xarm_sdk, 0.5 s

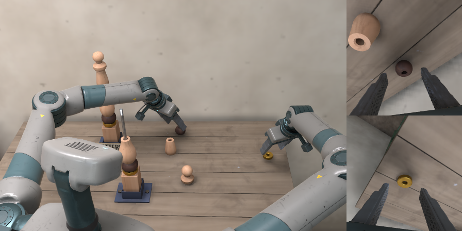R 819 -289 59, 38 32 -87, -64 77 0, 63. L 864 96 62, 46 -20 -87, 39 92 0, 68. Base. Camera -402 -395 1075, 76 30 -58, 33 -94 -5
right.set_servo_cartesian([819.2, -289.4, 59.0, 179.9, 29.9, -140.2])
right.set_gripper_position(419)
left.set_servo_cartesian([863.9, 95.6, 61.9, -179.8, 29.9, 156.9])
left.set_gripper_position(453)
base.move(0.0, 0.0, 0.0)

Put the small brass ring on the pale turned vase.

right.set_servo_cartesian([837.9, -274.2, 18.6, 180.0, 29.8, -140.1])
left.set_servo_cartesian([864.3, 95.7, 62.1, -179.9, 29.9, 156.9])
base.move(-0.1, -0.1, 0.0)
